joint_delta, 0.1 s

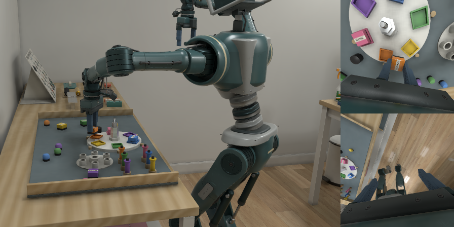R joints 138 42 -108 106 -52 97 -120, 378 -174 389, 0 0 -100, 0 -100 0, 110. L joints 97 68 -115 98 -90 71 51, 440 388 78, 0 0 -100, -36 93 0, 31. Torso joints 399. Base. Camera -640 1410 557, 55 -79 -27, -82 -58 4

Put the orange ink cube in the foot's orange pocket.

R500500500500500500500500 L483453508495499491546491
